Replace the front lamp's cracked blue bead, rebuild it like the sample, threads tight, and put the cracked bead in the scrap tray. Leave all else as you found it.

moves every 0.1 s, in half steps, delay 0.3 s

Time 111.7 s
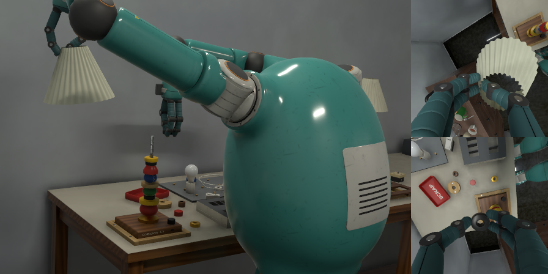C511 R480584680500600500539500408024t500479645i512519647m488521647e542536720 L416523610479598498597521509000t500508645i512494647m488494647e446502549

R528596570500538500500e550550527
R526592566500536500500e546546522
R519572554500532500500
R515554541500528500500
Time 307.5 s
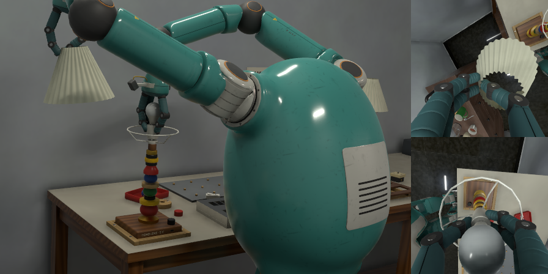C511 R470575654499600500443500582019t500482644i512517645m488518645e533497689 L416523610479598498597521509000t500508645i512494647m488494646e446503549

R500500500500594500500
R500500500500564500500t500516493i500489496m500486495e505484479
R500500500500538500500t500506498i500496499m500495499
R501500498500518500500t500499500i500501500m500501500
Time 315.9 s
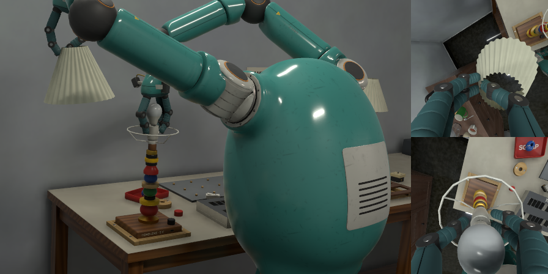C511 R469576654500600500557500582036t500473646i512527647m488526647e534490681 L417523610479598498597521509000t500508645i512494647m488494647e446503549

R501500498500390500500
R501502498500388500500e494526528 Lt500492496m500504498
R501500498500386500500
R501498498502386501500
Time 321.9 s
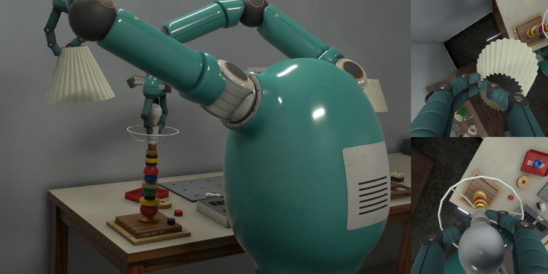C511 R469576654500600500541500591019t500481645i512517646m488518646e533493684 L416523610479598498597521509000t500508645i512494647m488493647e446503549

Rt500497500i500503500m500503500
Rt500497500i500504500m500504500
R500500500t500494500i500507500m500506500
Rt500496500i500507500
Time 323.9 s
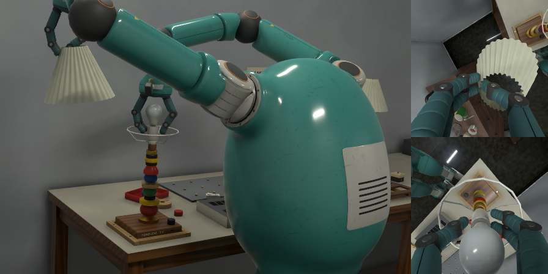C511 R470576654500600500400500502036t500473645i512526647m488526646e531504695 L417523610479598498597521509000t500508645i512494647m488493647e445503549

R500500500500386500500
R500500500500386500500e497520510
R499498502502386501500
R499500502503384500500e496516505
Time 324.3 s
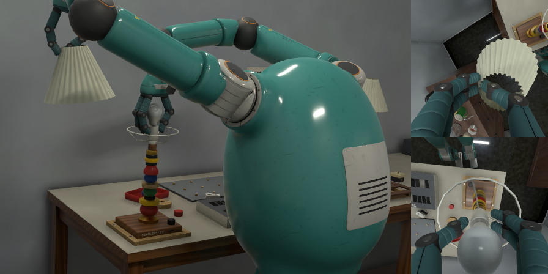C511 R470576654500600500426500433036t500473645i512526647m488526646e530509697 L417523610479598498597521509000t500508645i512494647m488493647e446503549

R500500500501384498500
R499500502500384500500e496520505
R499500502500386500500
R499500502502386501500e497512500
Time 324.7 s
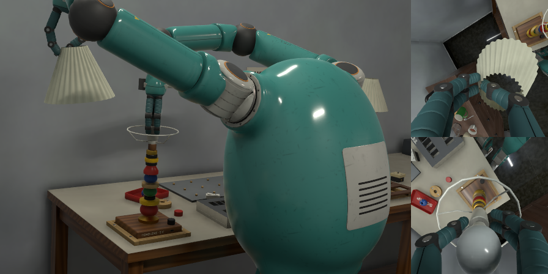C511 R470576654500600500513500401036t500473645i512526647m488526646e530514699 L417523610479598498597521509000t500508645i512494647m488493647e446503549

R498502499500386500500
R498500499502384501500t500504500i500495500m500496500
R500502500503384500500m500495500e496512502
R498500499502388501500t500504500i500495500
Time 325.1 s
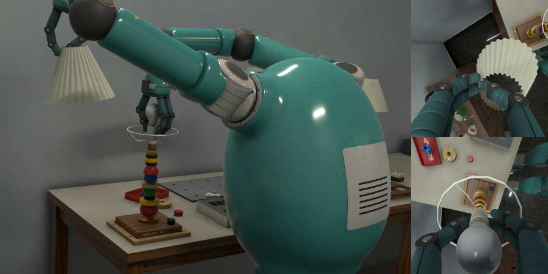C511 R470576655500600500583500444036t500473645i512526647m488526646e529518700 L417523610479598498597521509000t500508645i512494647m488493647e446503549

R498498499500414500500t500504500i500495500m500495500
R500498500500442500500t500504500i500495500m500495500
R500500500500470500500t500504500i500495500m500495500
Rt500499500i500494500m500501500
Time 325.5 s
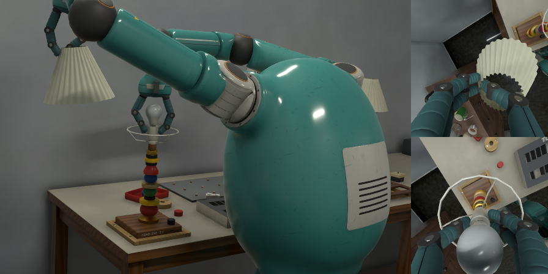C511 R469576654500600500597500524027t500477645i512521647m488522646e528521701 L416523610479598498597521509000t500508645i512494647m488493647e445503549

Rt500509497i500493498m500494498
Rt500518493i500486495m500486495
R500502500500508500500t500520492i500486494m500485495
R500500500500550500500t500519492i500486494m500486495e502488497
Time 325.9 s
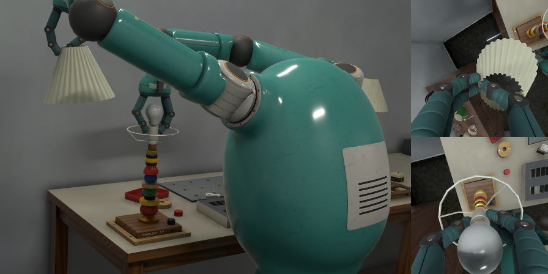C511 R469576654500600500591500542023t500478646i512518647m488519647e528522701 L417523610479598498597521509000t500508645i512494647m488493647e446503549

R500500500500594500500t500520492i500485494m500485495
R502500501500616500500
R502500501498620499500e503484500
R503500500498620499500
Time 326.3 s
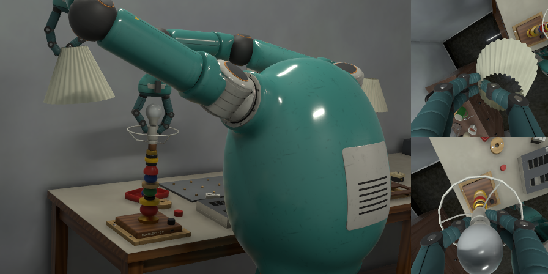C511 R469576655500600500598500518020t500481645i512517647m488518646e528521700 L416523610479598498597521509000t500508645i512494647m488493647e446503549

R503500500500622500500t500523490i500483493m500483493
R503500500500620500500t500525488i500481492m500481492e505480496
R504500498499620502500t500528486i500479490m500479491
R504500498499620502500e505478496
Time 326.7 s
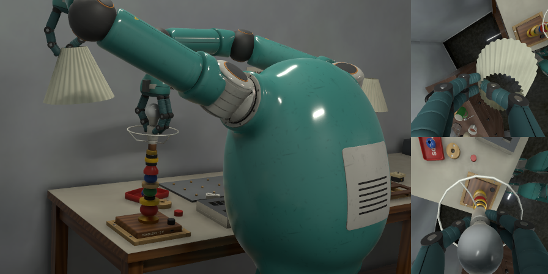C511 R470576655500600500576500434019t500481645i512517647m488517646e529518700 L416523610479598498597521509000t500508645i512494647m488493647e445503549

R504500498498618499500i500479491
R502500497498606499500
R502500497500592500500e503482492
R502500497500586500500
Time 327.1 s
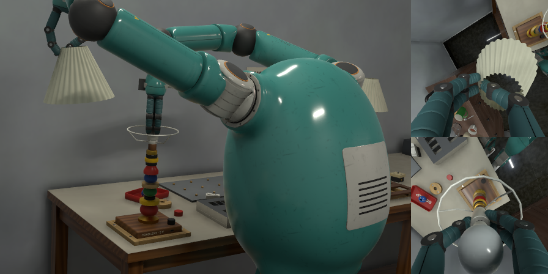C511 R470576655499600500507500400019t500481645i512517646m488517646e530514699 L416523610479598498597521509000t500508645i512494647m488493647e446503549

R502500497498584499500
R502500497497584500500e505482494
R502502497499582502500
R502500497500568500500
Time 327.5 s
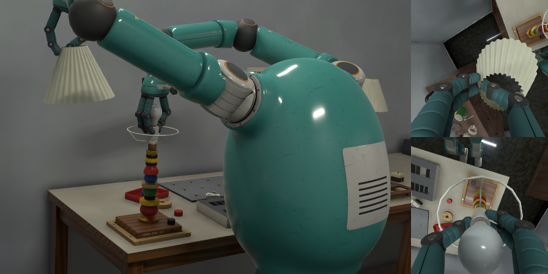C511 R470576655500600500433500426019t500481645i512517646m488517646e530511698 L416523610479598498597521509000t500508645i512494647m488493647e446503549

R502500497500552500500
R501500496500546500500
R501500496498544499500e502486491
R501500496498544499500
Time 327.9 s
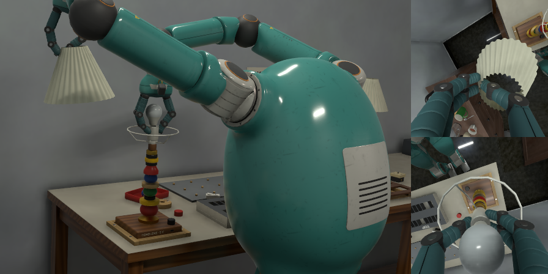C511 R470576654500600500404500472019t500481645i512517646m488518646e531507697 L416523610479598498597521509000t500508645i512494647m488493647e446502549

R501500496500544500500
R500500497500546500500
R501500496500546500500
R501500496500544500500
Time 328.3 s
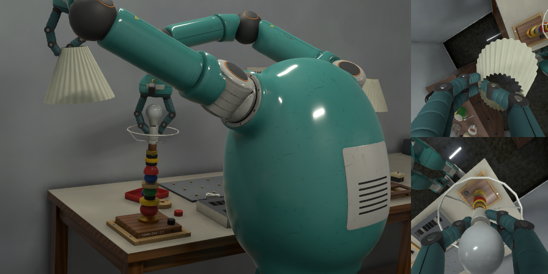C511 R470576654500600500400500505019t500481645i512517646m488518646e531505695 L416523610479598498597521509000t500508645i512494647m488493647e446503549

R501500496500544500500e503488492
R500500497497544500500
R500500497497544500500
R500500497500544500500
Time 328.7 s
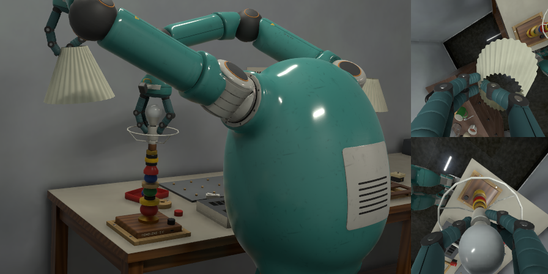C511 R470576654500600501408500538019t500481645i512517646m488518646e531503694 L416523610479598498597521509000t500508645i512494647m488493647e446503549

R501500496500544500500e502484487
R500500497500546500500t500524489i500480492m500480492
R500500497500546500500t500526487i500478490m500478491
R500500497500544500500
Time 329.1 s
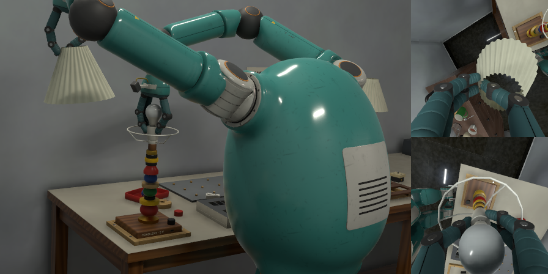C511 R470576654500600500425500566019t500481645i512517646m488518646e532501693 L416523610479598498597521509000t500508645i512494647m488493647e446503549

R500500497500544500500
R500500497500544500500
R501500498499544502500e504486491
R501500498497546500500
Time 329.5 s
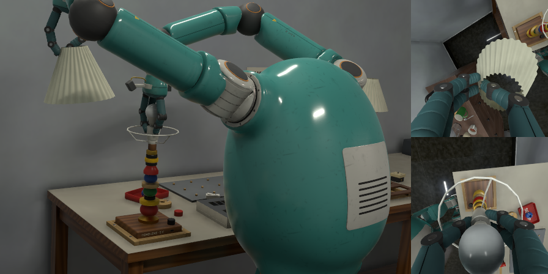C511 R470576654500600501452500588019t500481645i512517647m488518646e532499690 L416523610479598498597521509000t500508645i512494647m488493647e446503549

R501500498498546499500
R501500498500546500500
R501500498500542500500
R501500498500532500500
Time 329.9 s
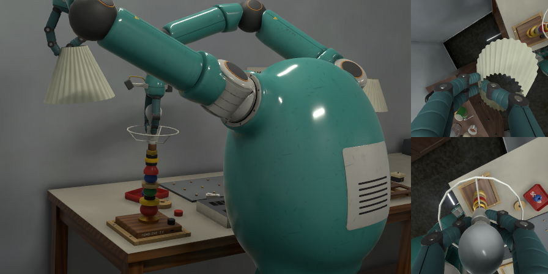C511 R470576654500600500479500598019t500481645i512517647m488518646e533496689 L416523610479598498597521509000t500508645i512494647m488493647e446503549

R501500498500522500500e502492491
R501500498500518500500
R501500498500516500500
R501500498498516499500
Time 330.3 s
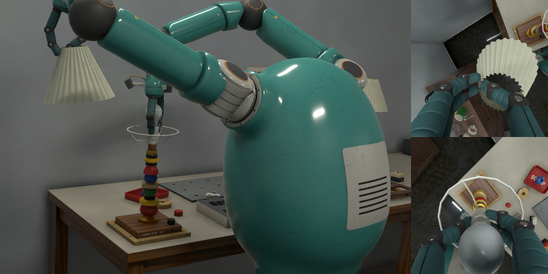C511 R469576654500600500510500599019t500481645i512517646m488518646e533495687 L416523610479598498597521509000t500508645i512494647m488493647e446503549

R501500498498516499500
R501500498500516500500
R500500500500500500500
hold
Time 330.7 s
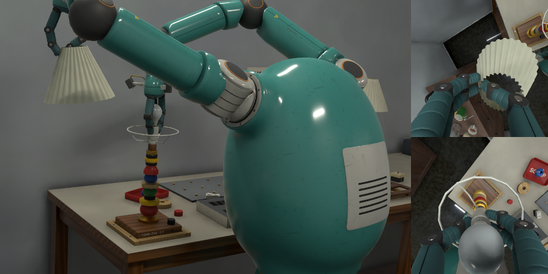C511 R469576654500600500520500598019t500481645i512517646m488518646e533494686 L416523610479598498597521509000t500508645i512494647m488493647e446503549

hold
hold
hold
Rt500524489i500480492m500480492
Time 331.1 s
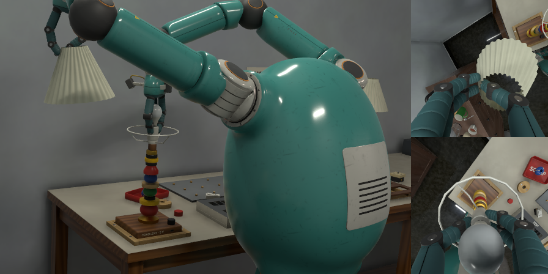C511 R469576654500600500522500597019t500481645i512517646m488518646e533494686 L416523610479598498597521509000t500508645i512494647m488493647e446503549

Rt500511496i500491497m500491497
Rt500499500i500501500m500501500
Rt500498500i500502500m500502500
Rt500497500i500503500m500502500
Rt500497500i500503500m500503500
Rt500495500i500506500m500505500
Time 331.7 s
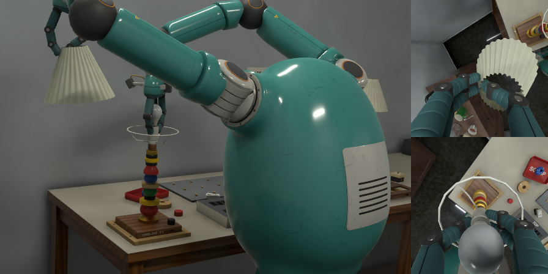C511 R469576654500600500522500597021t500480645i512518647m488519646e533494686 L417523610479598498597521509000t500508645i512494647m488493647e446503549

Rt500497500
hold
Rm500501500
Rt500498501i500502500m500502500
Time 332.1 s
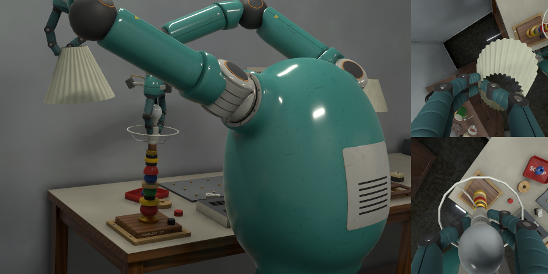C511 R469576654500600500523500597028t500476645i512521647m488522647e533494686 L416523610479598498597521509000t500508645i512494647m488493647e446503549

R500496500t500489501i500510500m500510500
R500494500t500486500i500513500m500513500
R500492500t500489500
R500490500
R500490500
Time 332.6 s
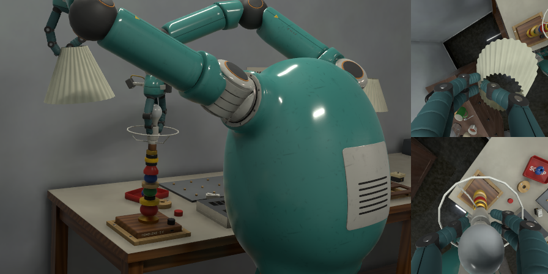C511 R469576654500600500523500597038t500472646i512527647m488527647e533494686 L416523610479598498597521509000t500508645i512494647m488493647e446503549

R500490500
R500484500
R500472500
R500454500
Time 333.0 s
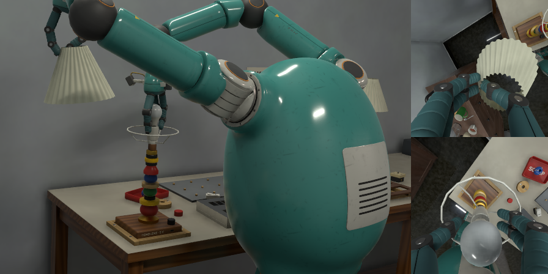C511 R469574654500600500523500597059t500462646i512538647m488537647e533493686 L417523610479598498597521509000t500508645i512494647m488493647e446503549

R501438498
R501428498e517474490
R502424501e515472484
R515436514
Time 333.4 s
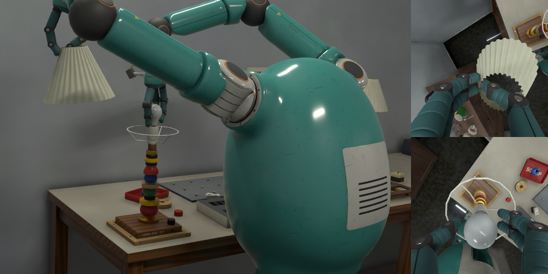C511 R469568654500600500523500597059t500461646i512538647m488538647e535491685 L416523610479598498597521509000t500508645i512494647m488493647e446503549

R532452531
R555476553
R570492570
R555502553e551482548
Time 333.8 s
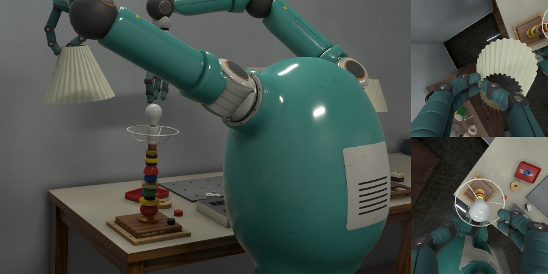C511 R471552655500600500523500597059t500461646i512538647m488538647e539485684 L417523610479598499597521509000t500508645i512494647m488493647e446502548

R525502521
hold
R497498498 Lt500494498
hold
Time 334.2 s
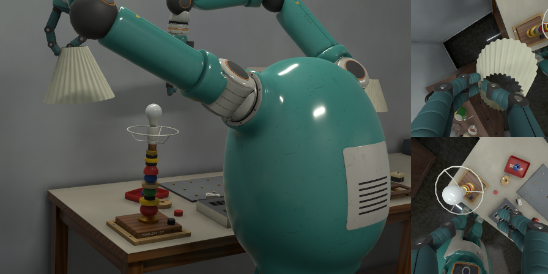C511 R483549667500600500523500597059t500461646i512538647m488538647e551481696 L417523611479598498597521509000t500508645i512494647m488493647e446502548

hold
hold
R500500503
hold
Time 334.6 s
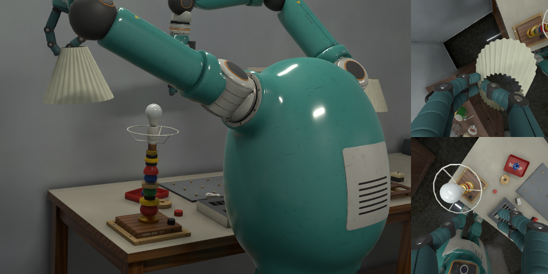C511 R483549667500600500523500597059t500461646i512538647m488538647e552480696 L416523610479598498597521509000t500509645i512494647m488493647e446502548

hold
R538502536 L515498516500504500500
R575504573 L533496532500510503500
R592504591e596494569 L555492553499516504500
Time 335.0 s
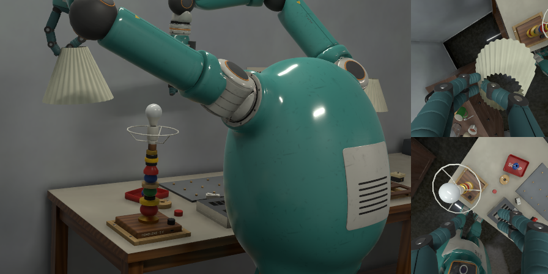C511 R483549668500600500523500597059t500461646i512538647m488538647e552480696 L416523610479598498597521509000t500509646i512494647m488493647e446502548

R593506589e597496557 L567490567501522506500
R590506584e598504553 L569490571501524506500
R585504583e599512548 L570490570501522506500
R582504581e598518543 L572492571501522506500
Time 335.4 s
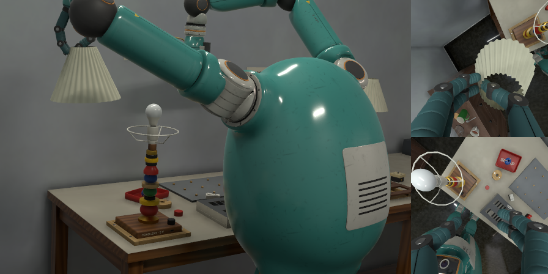C511 R496550680500600500523500597059t500461646i512538647m488538647e565479707 L423523617477597500597523502000t500509646i512494647m488493647e445500552

R575506573e582522534 L571492572501524506500
R555502553 L572488571502524504500
R537502535 L570490570502524504500
R518502516 L567494567502524504500e515472561
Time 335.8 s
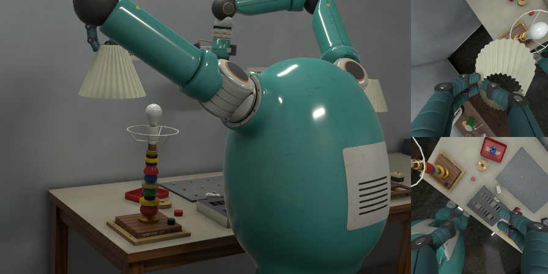C511 R515552698500600499523501597059t500461646i512538647m488538647e587482718 L438521632473596504595527485000t500509646i512494647m488493647e445495563

L564498565504524505500e516476556
L552520554502518504500e509488544
L540544540502512501500
L522560521
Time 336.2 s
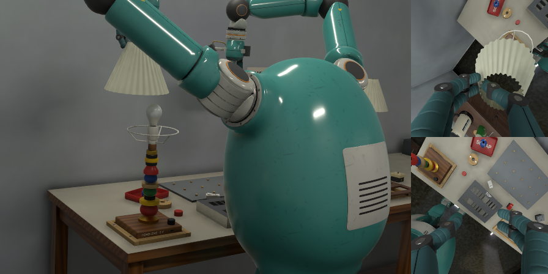C511 R524552707500600499523500597059t500461646i512538647m488538647e597485721 L453518648470595510590531469000t500509646i512494647m488493647e447489576

R498496499502500501500 L508564506
L498570499
R500500500 L498568499
L500558500e490514497
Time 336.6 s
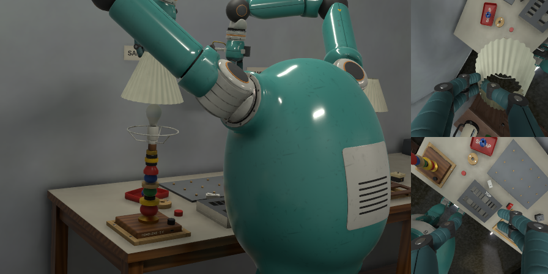C511 R524552707500600500523500597059t500461646i512538647m488538647e597485721 L462526657469594514585534461000t500509646i512494647m488493647e448488584

L500546500
L501526498
hold
hold
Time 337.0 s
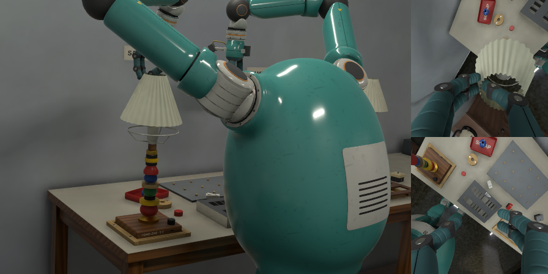C511 R524552707500600500523500597059t500461646i512538647m488538647e597485721 L462541657469594514586534461000t500509646i512494647m488493647e445493584

Lt500493496
hold
hold
hold
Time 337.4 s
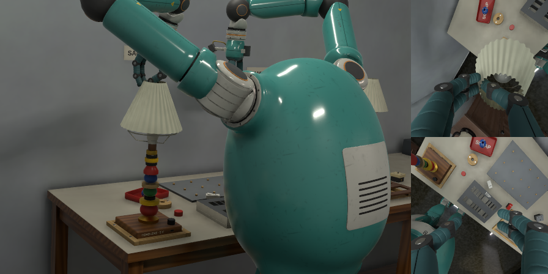C511 R524552707500600500523500597059t500461646i512538647m488538647e597485721 L462544657469594515586534461000t500509646i512494647m488493647e444494584

hold
R500500497
hold
hold
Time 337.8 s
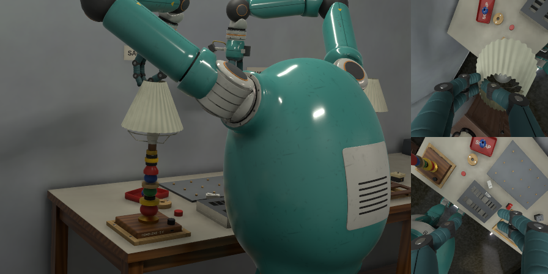C511 R524552707500600500523500597059t500461646i512538647m488538647e597485721 L462544657470594515586534461000t500509645i512494646m488493647e444494584

hold
L500512500
L499522502498502499500
L499524502
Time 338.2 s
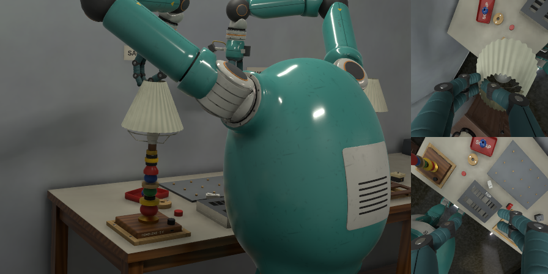C511 R524552706500600500523500597059t500461646i512538647m488538647e597485721 L462544657470594515586534461000t500509645i512494646m488493647e444494584

L502522501
L503518500
L500514500
L500508500
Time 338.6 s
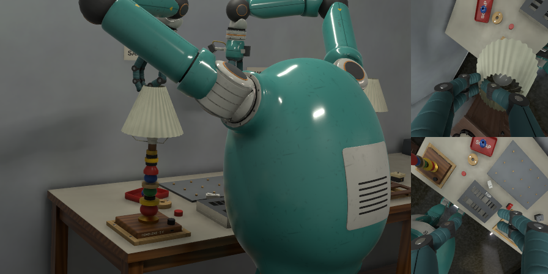C511 R524552706500600500523500597059t500461646i512538647m488538647e597485721 L462548657470594514585533460000t500509645i512494646m488493647e443495584

hold
hold
Lt500491497i500507497m500506498
L500502500t500487494i500511495m500510496
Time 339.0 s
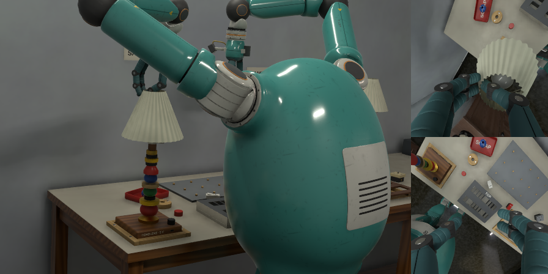C511 R524552706500600500523500597059t500461646i512538647m488538647e597485721 L462551657470594514585533460000t500509645i512494646m488493647e442496585

L500504500t500485493i500512494m500512495
L500504500i500513494
L501506498
L501508498
hold
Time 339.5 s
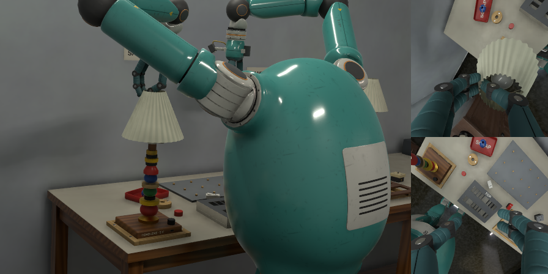C511 R524552706500600500523500597059t500461646i512538647m488538647e597485721 L463551657470594514585533460000t500508645i512495646m488494647e442496585

L500510500
L501512498
R500500500 L500500500500500500500
hold
